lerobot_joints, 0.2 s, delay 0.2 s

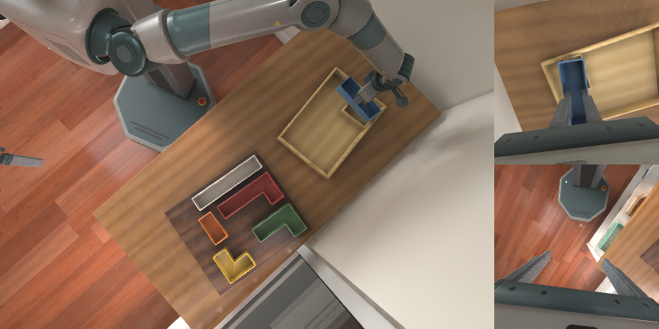R joints 96 18 -74 119 -76 103 -77, 442 -12 295, 0 0 -100, 0 100 0, 128. L joints 54 128 -127 65 -27 52 -32, -178 871 102, 1 -1 -100, 90 -44 1, 27. Torso joints 686. Base. Camera 283 621 1128, -8 -2 -100, -40 92 1
{"right_j1.pos": 95.6, "right_j2.pos": 17.8, "right_j3.pos": -73.7, "right_j4.pos": 118.7, "right_j5.pos": -76.4, "right_j6.pos": 102.9, "right_j7.pos": -76.7, "right_grip.pos": 100, "left_j1.pos": 53.6, "left_j2.pos": 128.2, "left_j3.pos": -127.2, "left_j4.pos": 65.3, "left_j5.pos": -26.8, "left_j6.pos": 51.6, "left_j7.pos": -32.1, "left_grip.pos": 21, "t1.pos": 686.3, "forward.pos": 0.0, "left.pos": 0.0, "turn_left.pos": 0.0}

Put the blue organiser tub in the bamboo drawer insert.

{"right_j1.pos": 95.5, "right_j2.pos": 17.8, "right_j3.pos": -73.8, "right_j4.pos": 118.7, "right_j5.pos": -76.4, "right_j6.pos": 103.0, "right_j7.pos": -76.8, "right_grip.pos": 100, "left_j1.pos": 59.5, "left_j2.pos": 125.5, "left_j3.pos": -134.0, "left_j4.pos": 54.6, "left_j5.pos": -23.8, "left_j6.pos": 56.0, "left_j7.pos": -27.9, "left_grip.pos": 23, "t1.pos": 686.4, "forward.pos": 0.0, "left.pos": 0.0, "turn_left.pos": 0.0}
